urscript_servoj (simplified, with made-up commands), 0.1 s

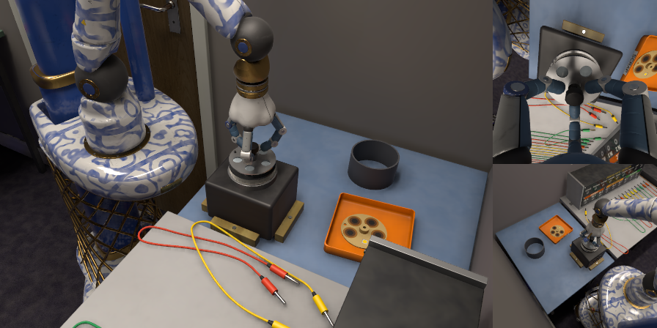R joints -33 9 -8 120 2 51 17, 386 155 935, 0 0 -100, 99 12 0, 33, tips 0 -24 132, 21 12 133, -21 12 132. Torso joints 474. Base. Camera 921 -311 1516, -58 49 -65, 65 76 -1
servoj([-0.5751, 0.1514, -0.1420, 2.1013, 0.0281, 0.8905, 0.2931])
rq_move(195)
set_thumb([0.000, -0.024, 0.132])
set_index([0.021, 0.012, 0.133])
set_middle([-0.021, 0.012, 0.132])
set_torso([0.474])
set_base([0.000, 0.000, 0.0000])

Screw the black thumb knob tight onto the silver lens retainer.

servoj([-0.5250, 0.1496, -0.0871, 2.0997, 0.0168, 0.8931, -0.1755])
rq_move(196)
set_index([0.022, 0.013, 0.133])
